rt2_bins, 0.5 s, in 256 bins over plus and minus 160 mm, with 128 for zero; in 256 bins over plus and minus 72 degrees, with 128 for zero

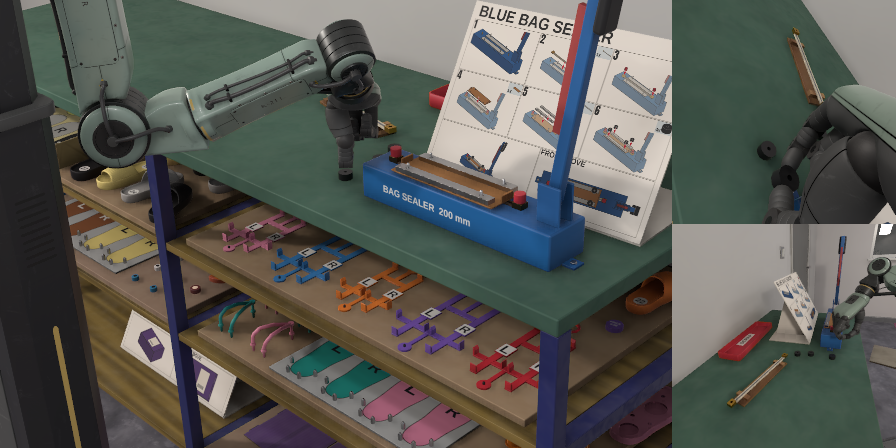R 432 -114 62, 3 1 -100, 74 67 3, 8, tips 22 37 128, 24 73 131, 8 54 75, -14 52 67. Base. Camera -673 -1318 795, 59 66 -46, 73 -68 -5

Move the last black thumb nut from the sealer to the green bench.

0 124 166 83 129 128 128 255 128 128 128 128 128 128 128 128 128 128 128 128 128 128 128
